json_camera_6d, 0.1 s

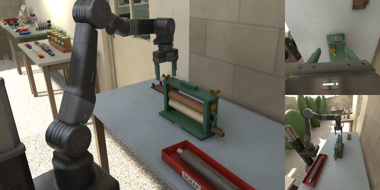R 110 -91 1260, 6 92 39, 86 -25 45, 80. Base. Camera 619, -6 -92 -40
{"arm": {"position": [0.110, -0.091, 1.260], "rotation": [-0.512, -0.312, 0.800, 0.857, -0.249, 0.451], "gripper": 0.080}, "base": [0.000, 0.000, 0.000]}

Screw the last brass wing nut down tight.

{"arm": {"position": [0.102, -0.097, 1.253], "rotation": [-0.512, -0.312, 0.800, 0.857, -0.249, 0.452], "gripper": 0.080}, "base": [0.000, 0.000, 0.000]}
